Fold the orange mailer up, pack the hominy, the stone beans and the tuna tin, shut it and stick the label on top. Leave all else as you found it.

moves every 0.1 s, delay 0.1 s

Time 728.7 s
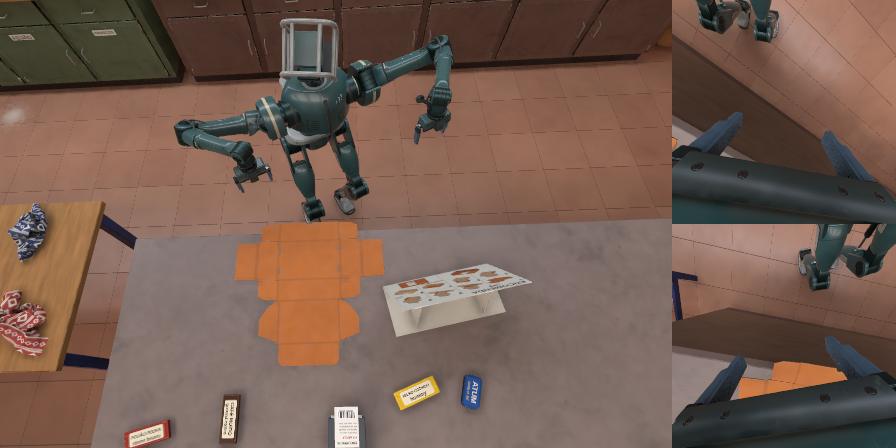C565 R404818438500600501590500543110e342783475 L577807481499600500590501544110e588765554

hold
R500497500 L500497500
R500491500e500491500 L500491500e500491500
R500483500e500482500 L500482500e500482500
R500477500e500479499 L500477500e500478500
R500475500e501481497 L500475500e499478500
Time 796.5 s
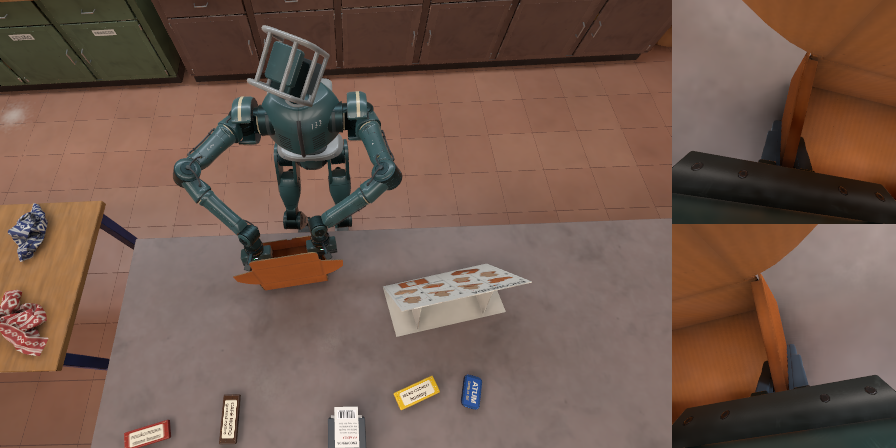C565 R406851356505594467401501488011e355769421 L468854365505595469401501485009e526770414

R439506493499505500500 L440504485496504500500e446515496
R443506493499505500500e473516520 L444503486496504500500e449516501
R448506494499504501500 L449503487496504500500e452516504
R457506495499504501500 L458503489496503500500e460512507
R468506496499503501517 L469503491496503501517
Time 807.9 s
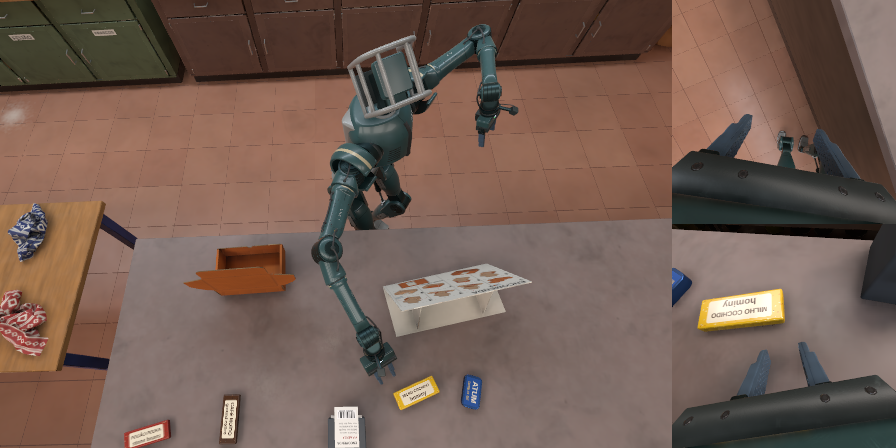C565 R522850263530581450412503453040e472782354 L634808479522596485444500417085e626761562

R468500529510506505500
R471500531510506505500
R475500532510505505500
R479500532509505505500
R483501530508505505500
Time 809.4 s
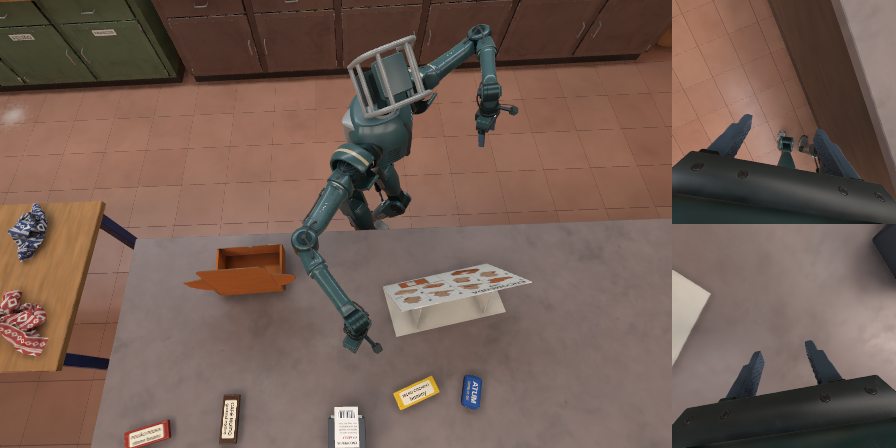C565 R502837289504599488456491411062e461781359 L634808479522596485444500417085e626761562

R501488501509459505500
R501493500506475503500
R501498500502492501500
hold
hold
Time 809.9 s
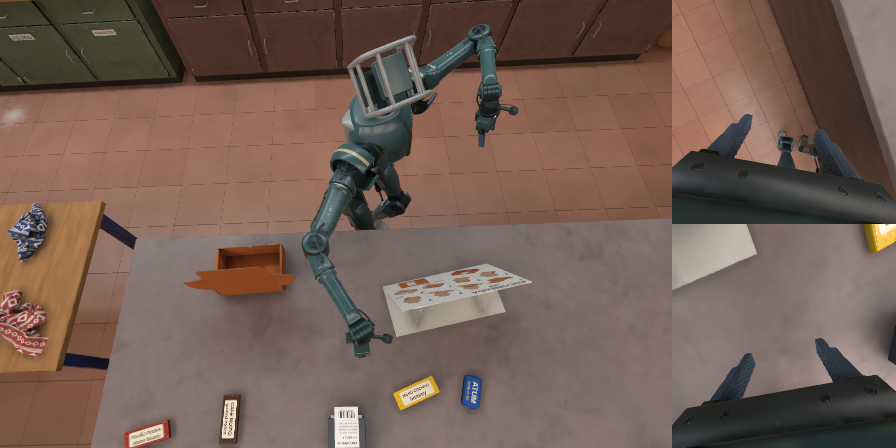C565 R503832289500600500510500401084e469779355 L634808479522596485444500417085e626761562

hold
R500499499 L500502500
Re500504500 L500504500e500505500
Re500507500 L500508500e500508500
Re500509500 L500510500e500511500
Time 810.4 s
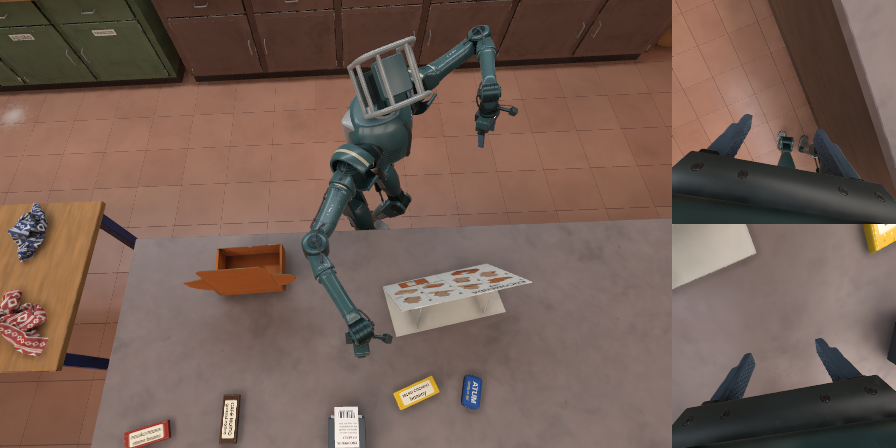C565 R502832289500600500510500400084e469780355 L634809479522596485444500417085e626762562

Re501511500 L500512500e500513500
R500499500e501513500 L500515500e500515500
Re502514499 L500517500e500517500
Re503514499 L500519500e500519500
R500500500500500501500e503515499 L500520500e500520500
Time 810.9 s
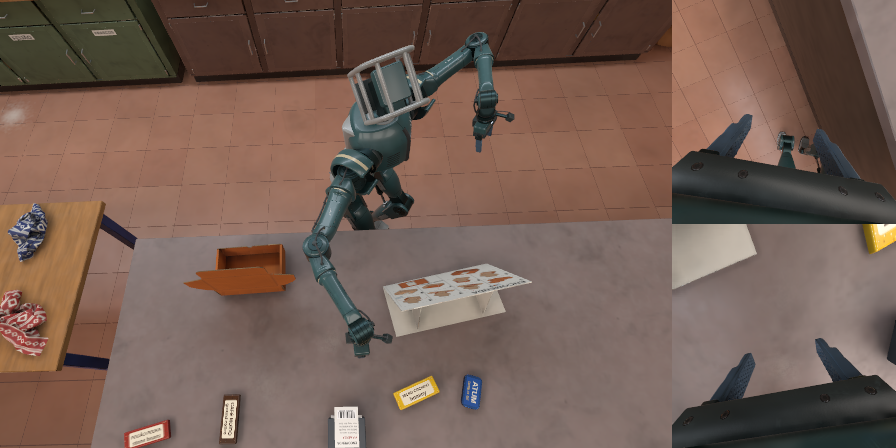C565 R502832289500600500510500401084e470788355 L634818479522596485444500417085e626771562

Re504515499 L500520500e500520500
Re504514499 L500520500e500520500
Re504514499 L500520500e500519500
Re505514499 L500520500e500518500
Re505513499 L500518500e500518500
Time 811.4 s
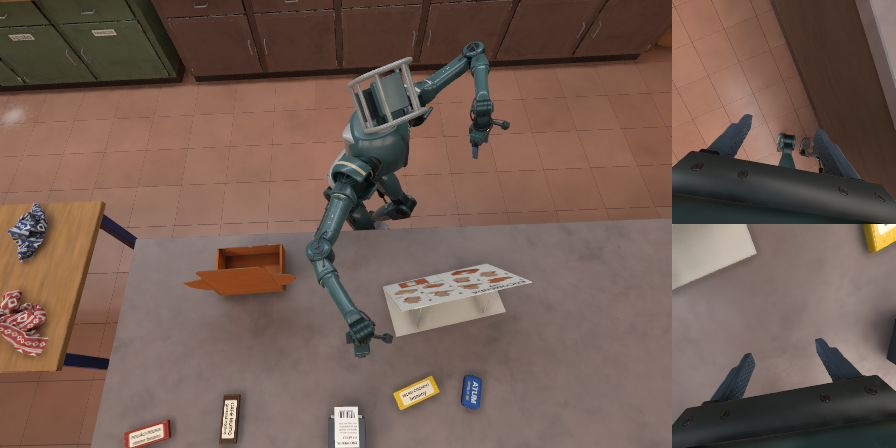C565 R502832289500600500510500401084e472796354 L634830479522596485444500417085e626782562

Re505512499 L500516500e500518500
Re505511499 L500514500e499517500
Re505509499 L500512500e499513500
R500501500 L500509500e500509500
L500506500e500505500
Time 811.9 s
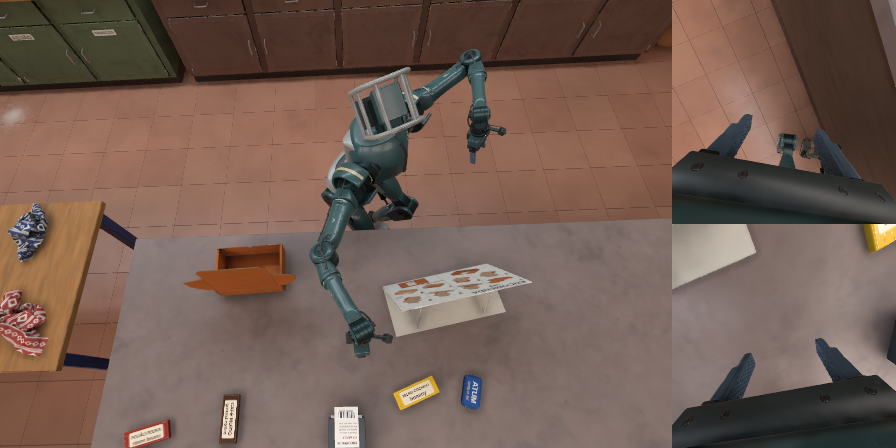C565 R502832289500600500510500401084e475801354 L634837479522596485444500417085e626790562

R500501500 Le500503500
hold
hold
R516502479489513492461
R531503458478526484500
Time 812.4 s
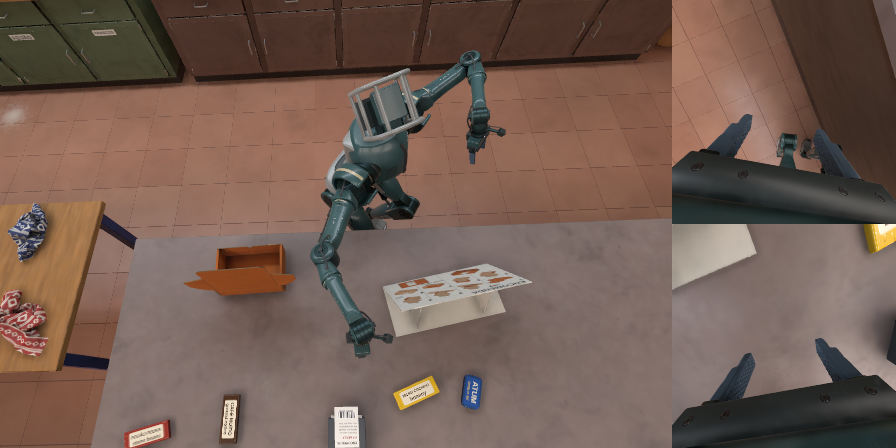C565 R505832285504600493502493400081e475802354 L634838479522596485444500417085e626791562

R539504453476530479500
R543505454476530475500
R546506456477529471500
R546507459479527468500
R546508462482524466500
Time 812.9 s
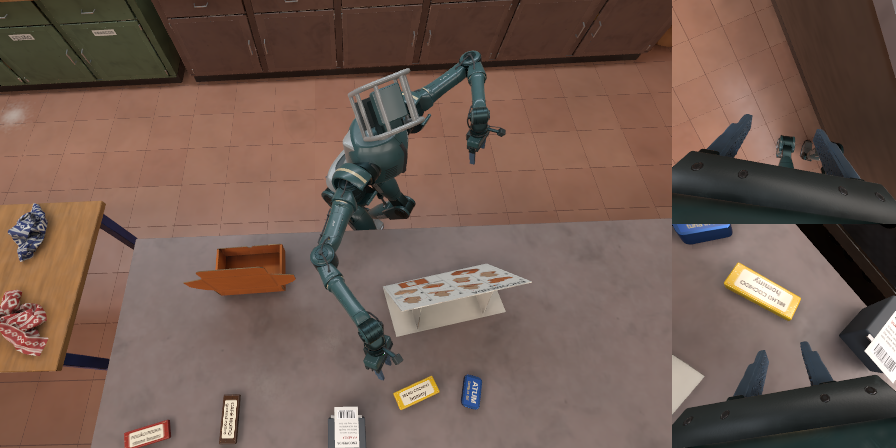C565 R526835263528582450445470422045e474806354 L634838479522596485444500417085e626791562

R545510465483521465500
R544512467485517465500e519507494
R542514470488512469500e529508491
R536515473493506481500
R530518475498502493500
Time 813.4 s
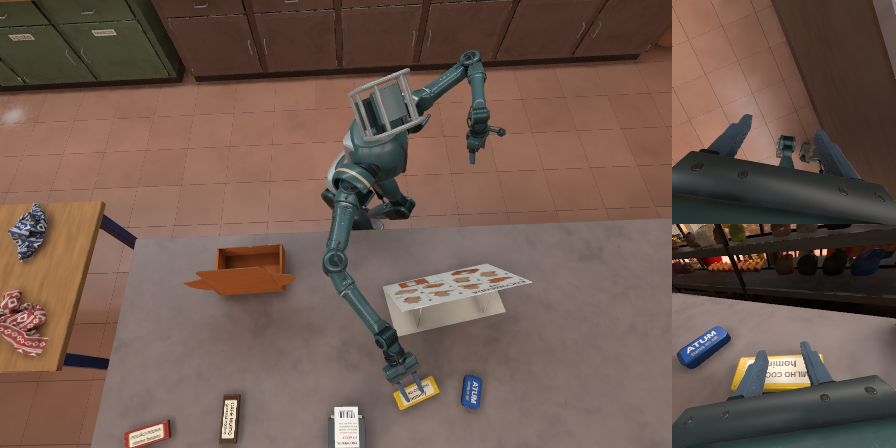C565 R551842243544543421413499451045e488812350 L634838479522596485444500417085e626791562

R518512484
hold
R500500499
hold
R501502499
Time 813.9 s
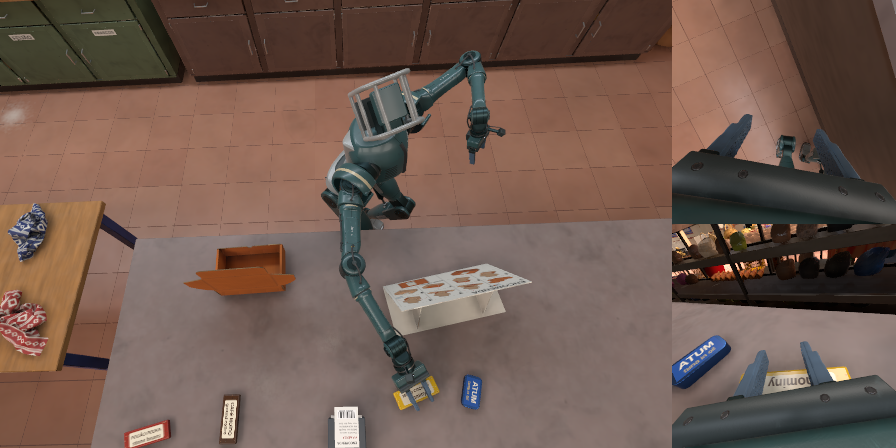C565 R555844239544542420412500452045e498815349 L634838479522596485444500417085e626791562

R500507498
R500513497
R501514498
R500512501
R491506508502499502500
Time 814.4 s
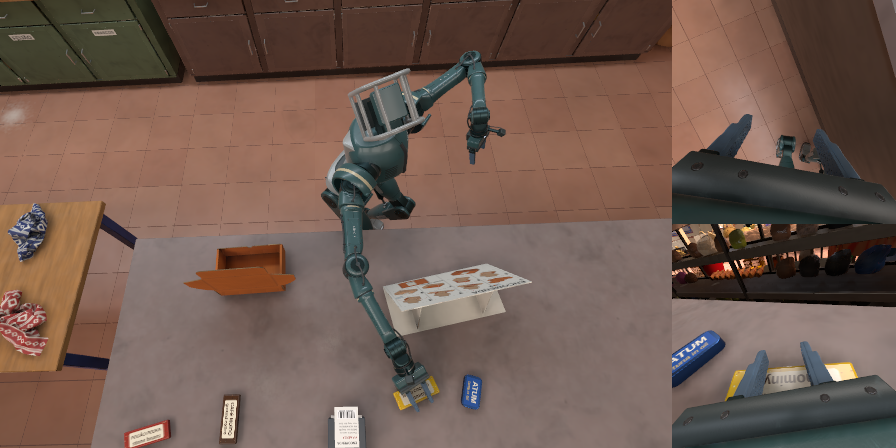C565 R556849238544541420412501452045e501818350 L634838479522596485444500417085e626791562

R481506515505497505500
R475506518506496505500
R474505520507496506500
R475505520507496506500
R475504520506496506500
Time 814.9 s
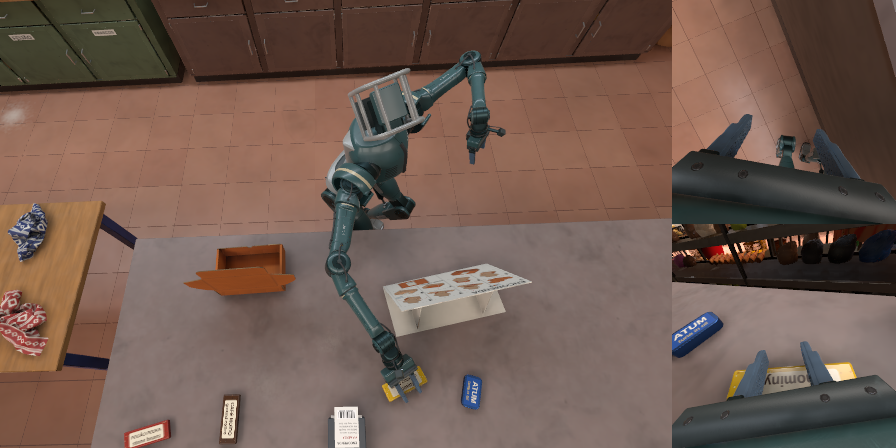C565 R546849247545551427415499447046e485814351 L634838479522596485444500417085e626791562

R474504521506496506500
R475503521507496506500
R476503521507496506500
R476503520506495505500
R476503521506495505500
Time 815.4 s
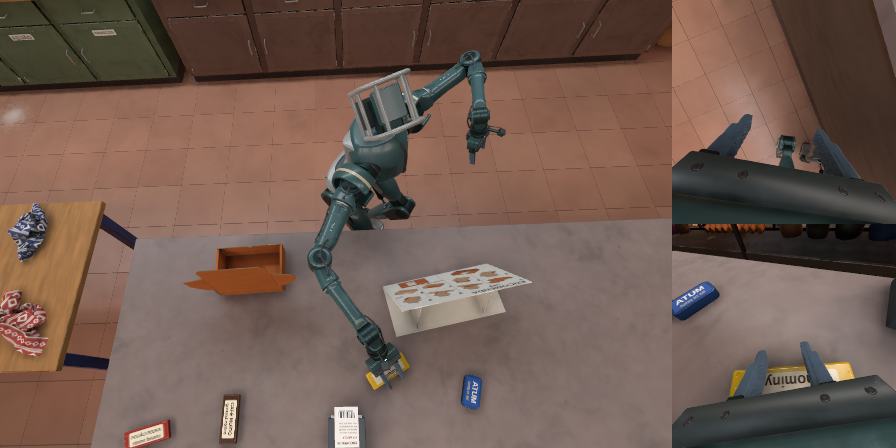C565 R531850259546564438420498440046e467812356 L634838479522596485444500417085e626791562

R477502521507496505500
R479502521507496505500
R480502521506496504500
R481502520505496504500
R481501520505496504500
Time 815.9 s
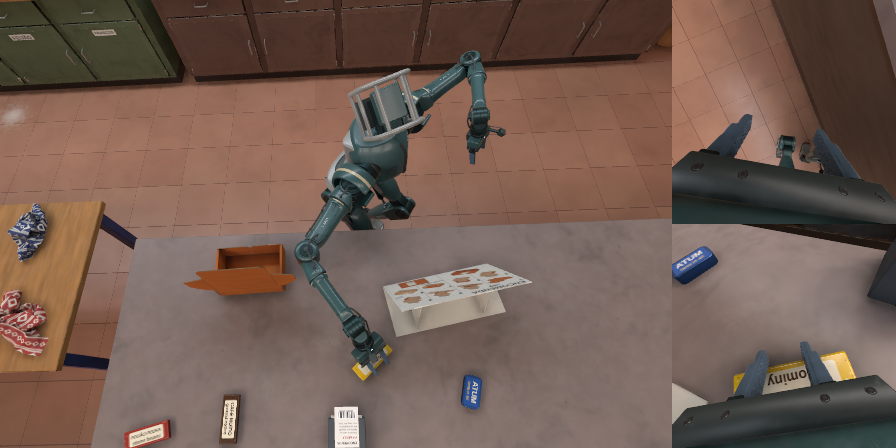C565 R521851269545573448425499434045e458812361 L634838479522596485444500417085e626791562

R484501520506496503500
R486501519505497503500
R491501512503498502500
R497501504
hold
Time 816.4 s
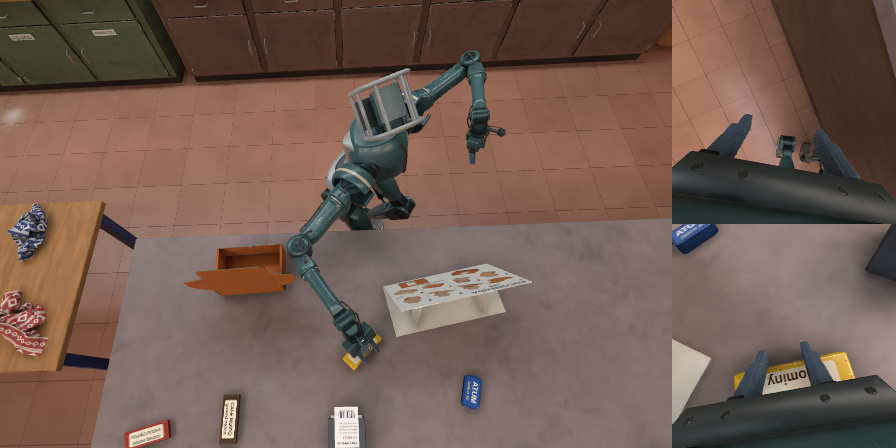C565 R514852278544579456429500430046e451812366 L634838479522596485444500417085e626791562

hold
R502488499500500500515
R502476498500498502539
R500478500499484514500
R496487504497469526500
R494492506498462529500
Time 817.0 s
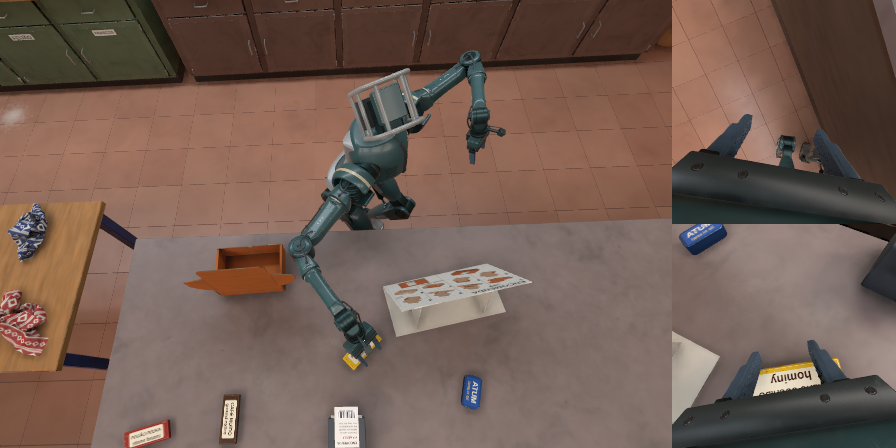C565 R514844278541582460437493423069e454811363 L634838479522596485444500417085e626791562

R493493507500460528500
R492495508502458526500
R492498509505456524500e526491487 Le500501500
R492501510507455521500
R492503509508457519500
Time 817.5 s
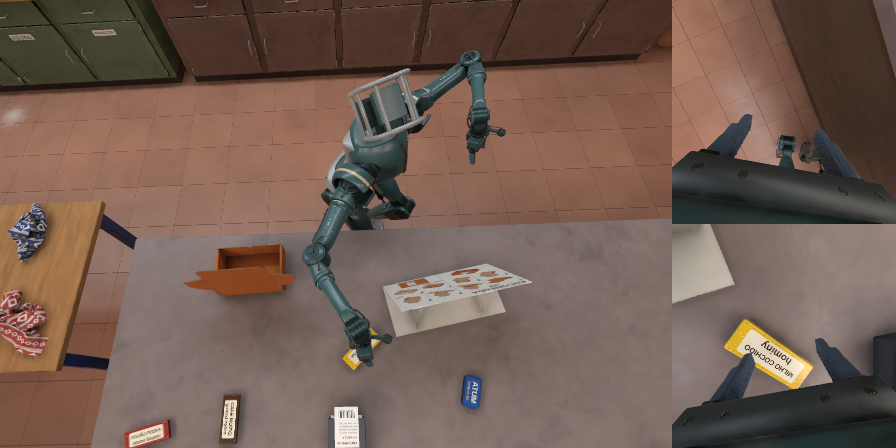C565 R510841283515598486528482406085e471807355 L634838479522596485444500417085e626791562

R492508508508465514500
R493511507507474509500
R495518504504486505500
R498525501501496502492
R500523500
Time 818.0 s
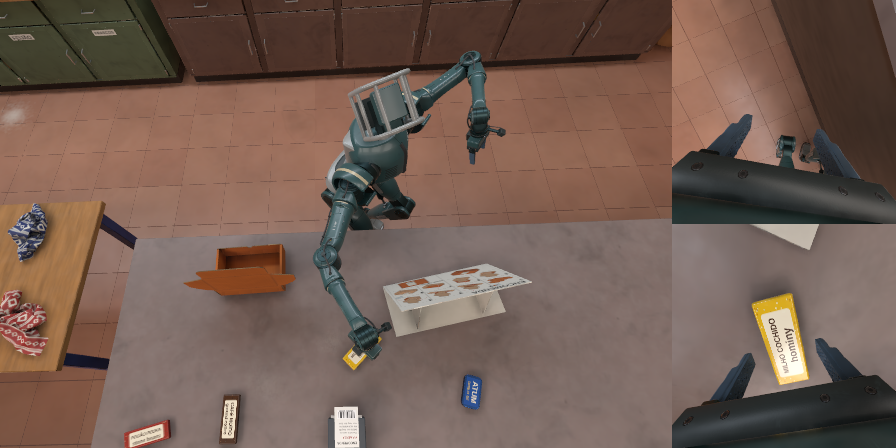C565 R506848286500600500571500430084e476808353 L634838479522596485444500417085e626791562

R500515500500500500460
R500507500500500500460
R500503500500500499460
R500500500500500499460
R500500500500500500490
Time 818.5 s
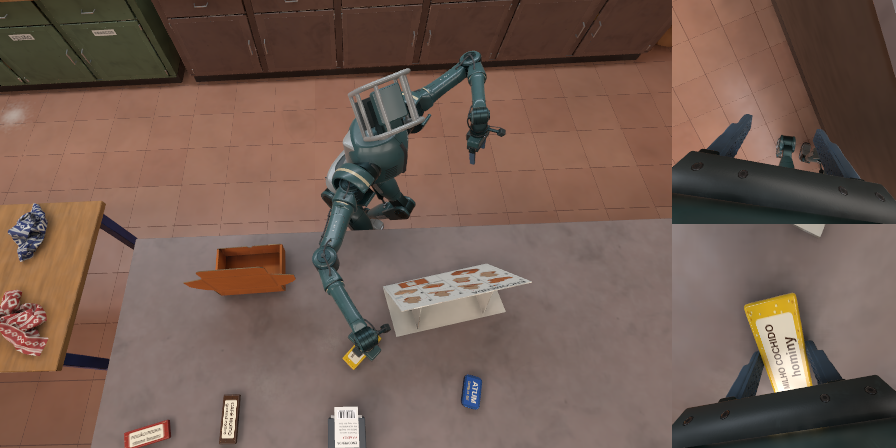C565 R506854286500600500571500430058e475809353 L634838479522596485444500417085e626791562

R500500500500500500490
R501500500500500500490
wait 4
R500493500
R498485503500501500500
R486475519500505500500
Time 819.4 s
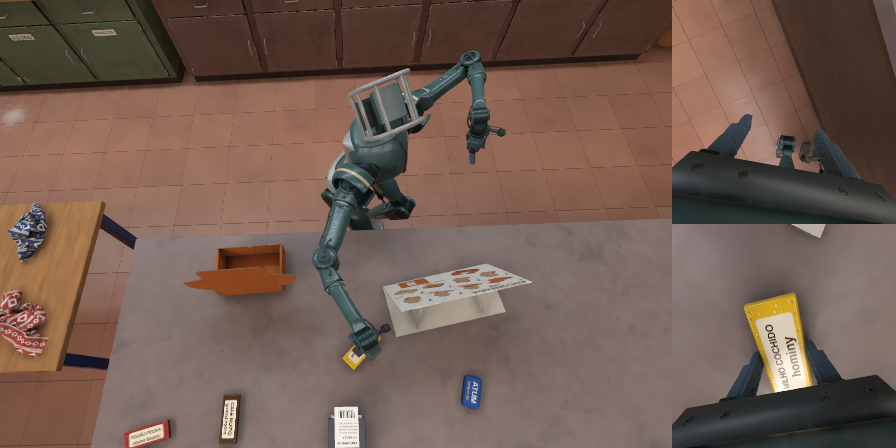C565 R506852286500600500571500430058e475809353 L634838479522596485444500417085e626791562

R475470537500510500500
R478472551500512499500
R489478558500512499500
R498483562500512500500
R505487564501512500500
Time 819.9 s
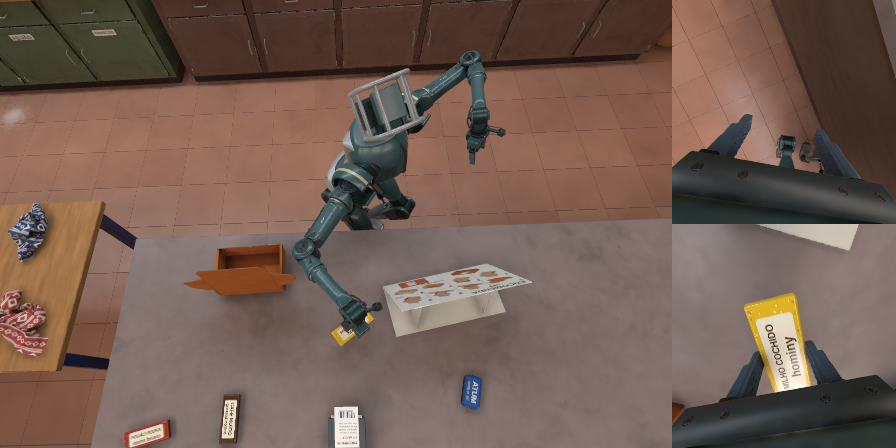C565 R498839310500600499557499418058e452812365 L634838479522597485444500417085e626791562

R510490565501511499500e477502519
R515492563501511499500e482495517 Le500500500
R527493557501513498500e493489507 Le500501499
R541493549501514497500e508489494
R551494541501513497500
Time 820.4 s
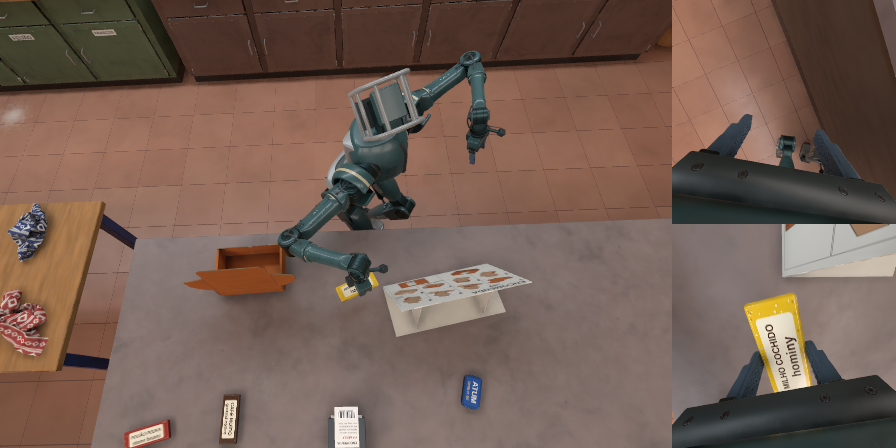C565 R505834341501600498539498408058e444811372 L634838479522597485444500417085e626791562

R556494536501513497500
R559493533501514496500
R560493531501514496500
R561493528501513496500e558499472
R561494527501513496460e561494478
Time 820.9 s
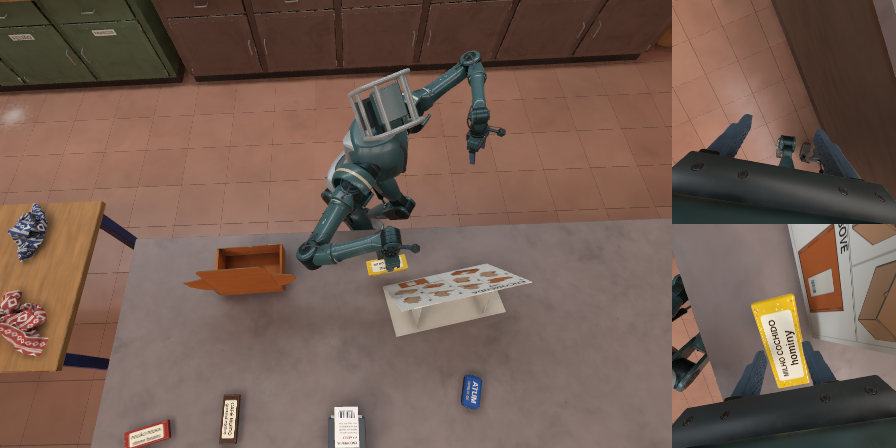C565 R534830360505600498514497401048e465809357 L634838479522596485444500417085e626791562

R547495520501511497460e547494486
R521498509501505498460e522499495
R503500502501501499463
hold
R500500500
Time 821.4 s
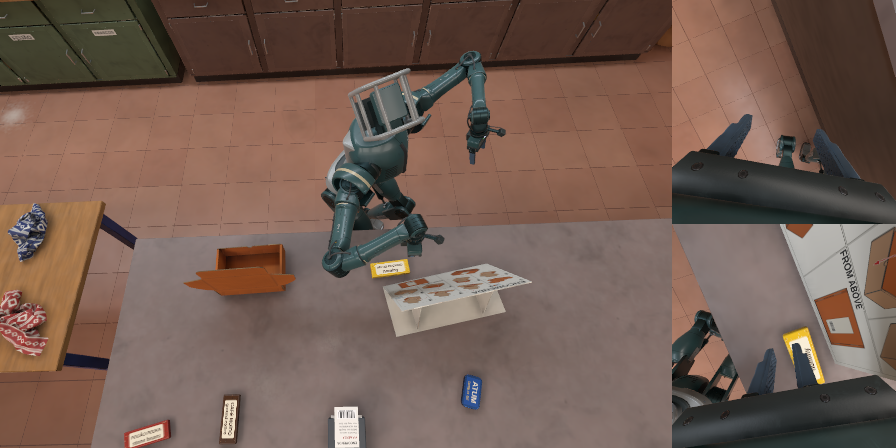C565 R553828368508600498499498400019e485808351 L634838479522596485444500417085e626791562

R500500500500500500500
R499500500500500500540
R492502497500499501540
R483504494500498502540
R478506493500497502540
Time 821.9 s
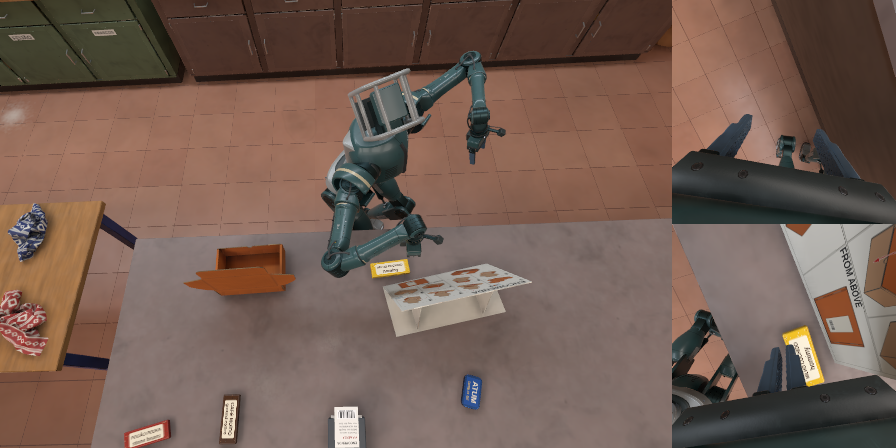C565 R550828368507600498500498400017e481808352 L634838479522596485444500417085e626791562

R477509493500496502540
R479512492501497502540
R482514492501497503540
R484517493500497503532
R487520494500497502500
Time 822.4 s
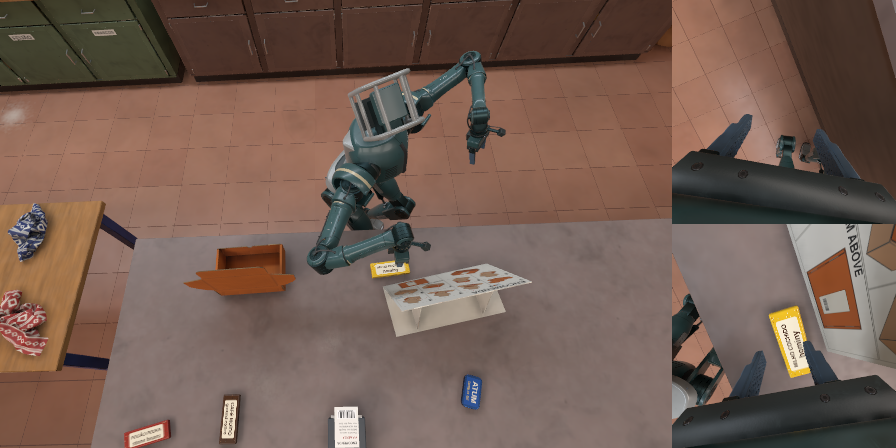C565 R540834364504600499506499400057e471810355 L634838479522596485444500417085e626791562

R489522495500496502500
R492523495500496502500
R495524497
R498525499501500501496
R500522500
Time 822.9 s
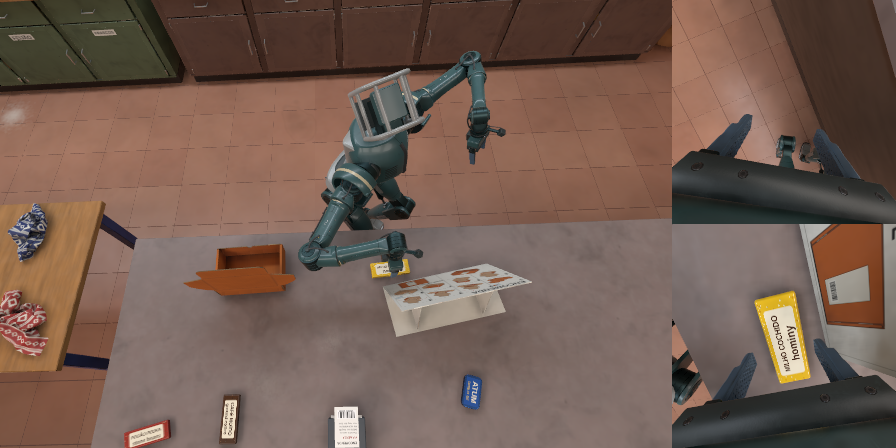C565 R535846361500600500512500401080e463811358 L634838479522596485444500417085e626791562

R500516500500500500500
R500509500
hold
hold
R500499500500500500460
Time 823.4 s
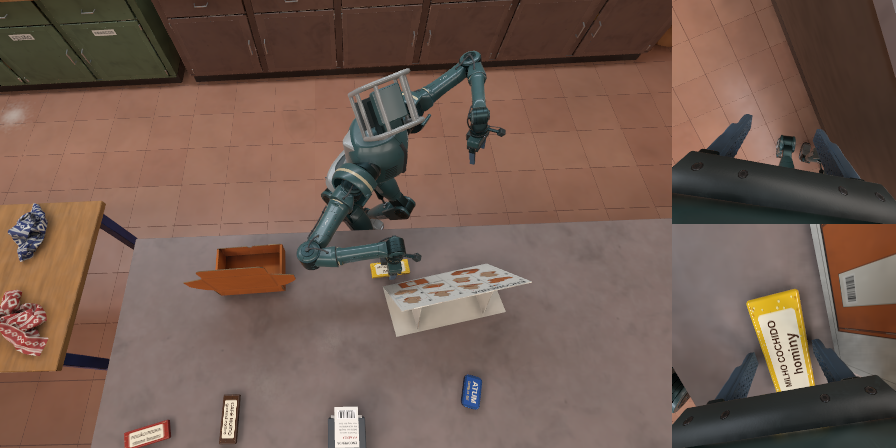C565 R535854361500600500511500401076e461811359 L634838479522596485444500417085e626791562

R500500500500500500460
R500500500500500500460
R500500500500500500460
R500500500500500500490
R500500500500500500490
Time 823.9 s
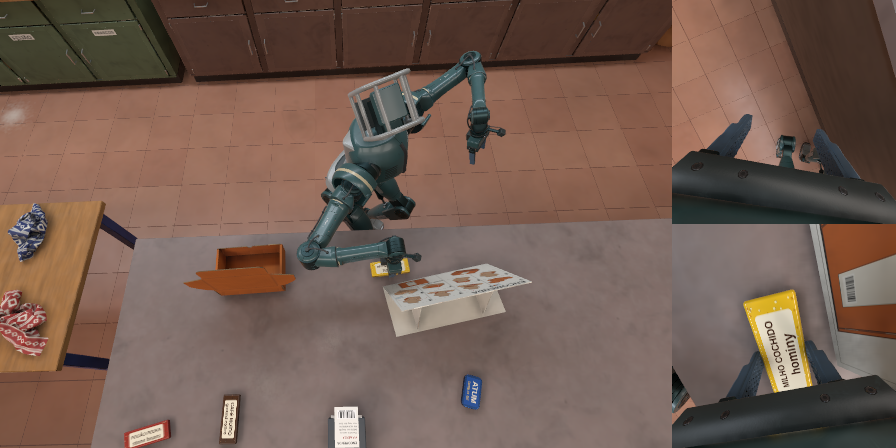C565 R535854361500600500511500401058e461811359 L634838479522596485444500417085e626791562

R500500500500500500490
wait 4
R500493501
R502483504
R513468510499504498500
R525456517499509497500
R537457520500511496500e549495481
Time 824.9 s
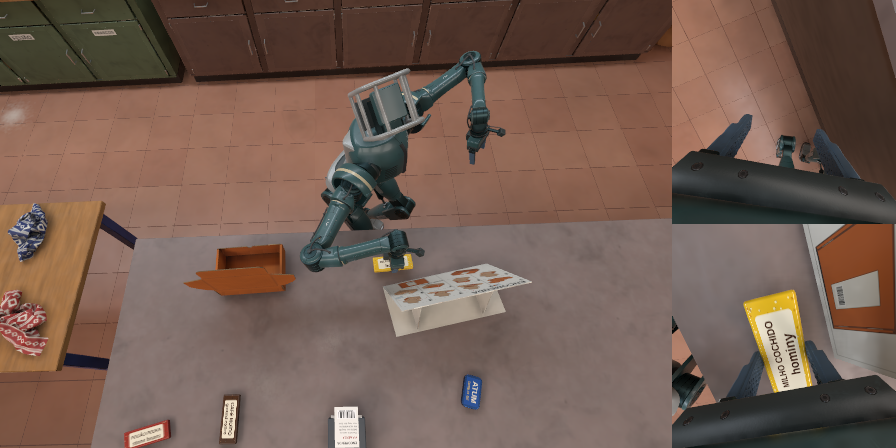C565 R538843364502600499507499400058e465811357 L634838479522596485444500417085e626791562

R546466520500511496500e558491483
R552474520500510496500e558486487
R555480519500510496500e555477494
R556484519500510496500e550470500
R557488518500510496500e548474504
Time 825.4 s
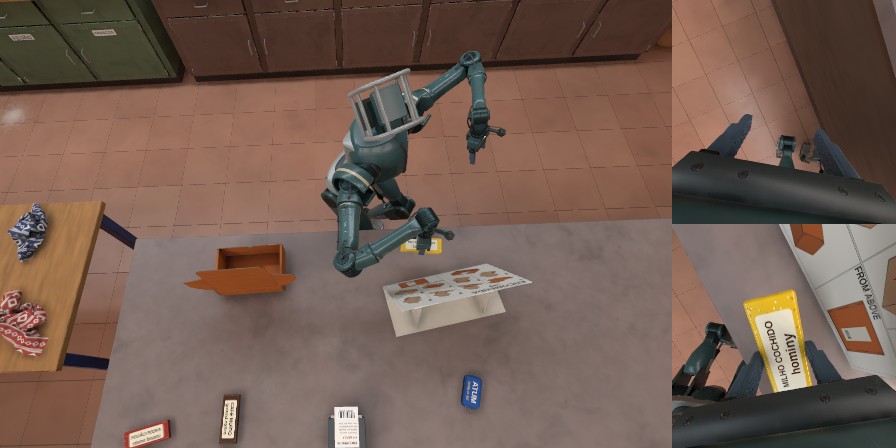C565 R568826376508600498484499401058e501801350 L634838479522596485444500417085e626791562

R558491517500511495500
R555494515500510495500
R534498510500506497500
R511500503
R501500499
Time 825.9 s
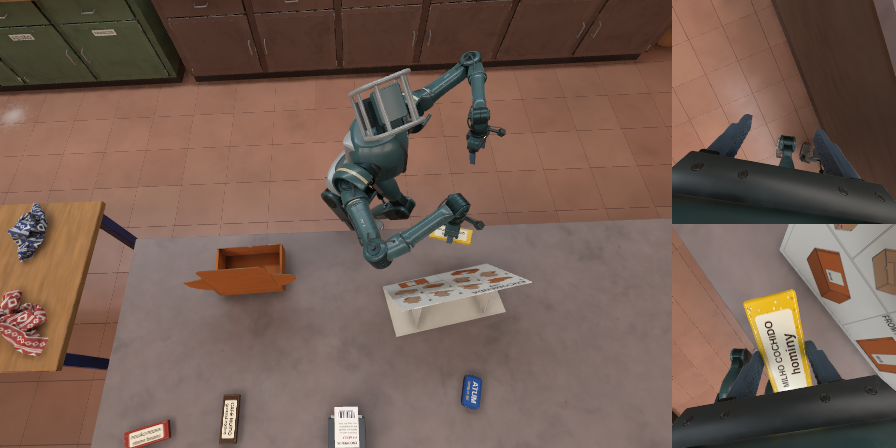C565 R590823383513599496471500404058e520795354 L634838479522597485444500417085e626791562

hold
hold
B497499501
B493497502
B487496503
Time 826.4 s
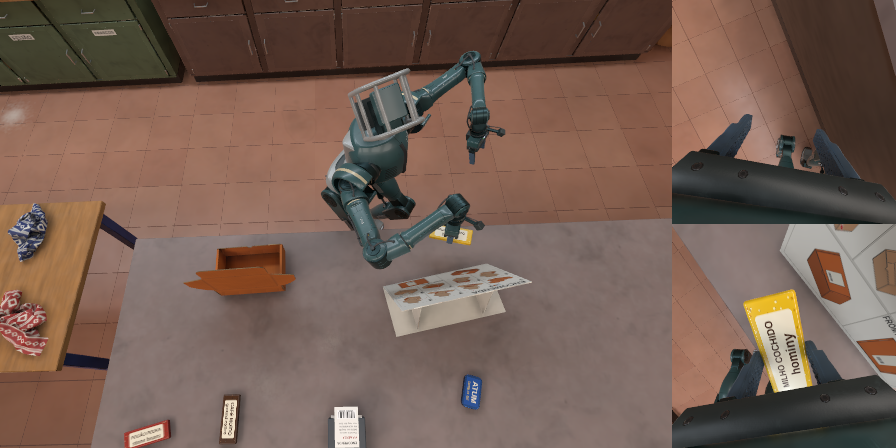C565 R589823383513599496471500404058e519795354 L633838480522597485444500417085e625791562

B482494505
B476492507
B471490508
B467488509
B463487510
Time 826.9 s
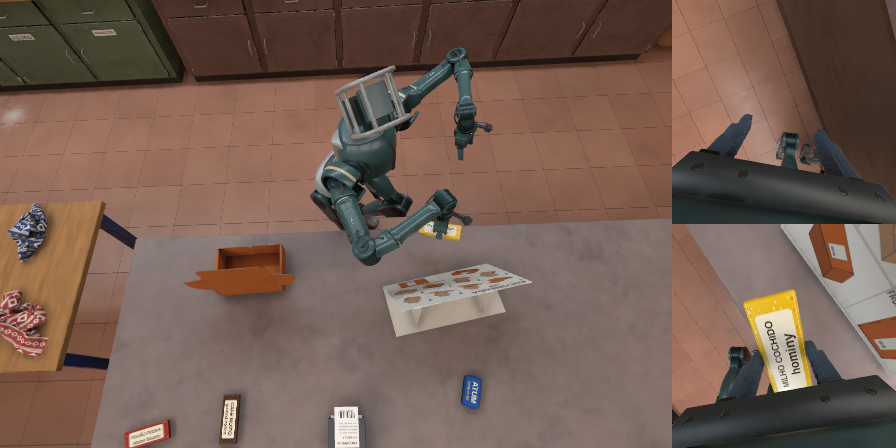C565 R577823389513599496474500403058e508795358 L618838487522597486447500415085e608791569

B459485512
B454484513
B450482514
B447481515
B444480516
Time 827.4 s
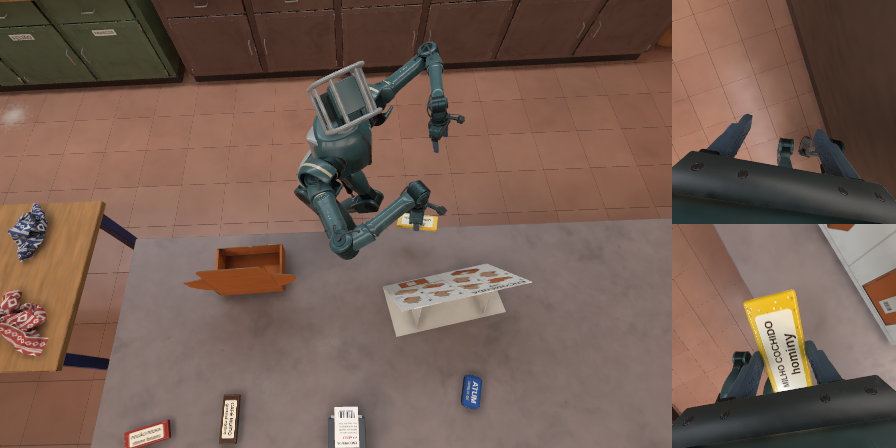C565 R555823398513599497479500402058e487795364 L591838498523597487451500413085e576791580

B441479516
B438478517
B436477518
B435477518
B434476519
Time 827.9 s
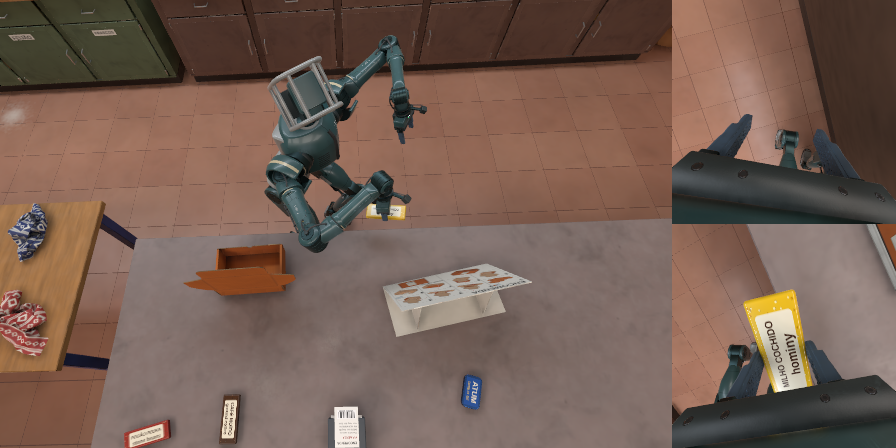C565 R524823409514599498485500401058e459795370 L554838511524596489457500410085e534791592

B432475519
B432475519
B432476519
B432476519
B432476519
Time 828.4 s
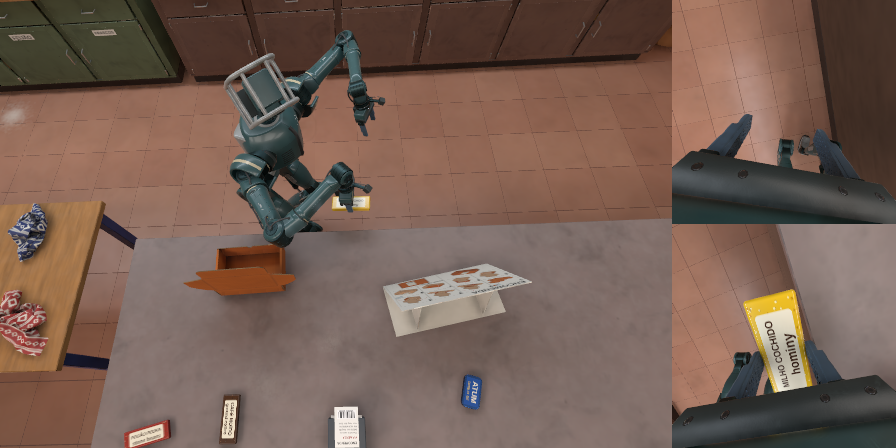C565 R494823418514599499492500400058e435795374 L516838521524596490463500407085e496791600

B434476519
B435476518
B437477517
B440479517
B443480517
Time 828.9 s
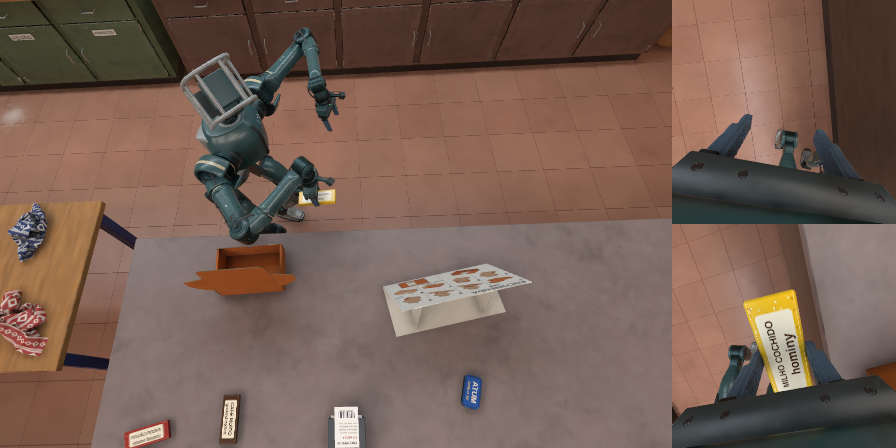C565 R461823424514599500499500400058e405795377 L476838529525596492470500405085e450791606

B445480516
B448481514
B452483513
B456485512
B461486511
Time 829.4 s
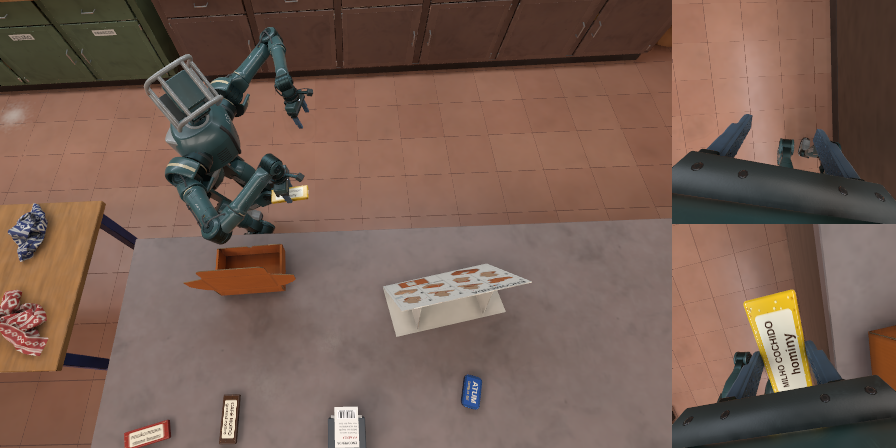C565 R434823428514599501505500400058e380795378 L443838534526596493475500403085e412791609

B465488510
B469489509
B474491507
B479493506
B484495504
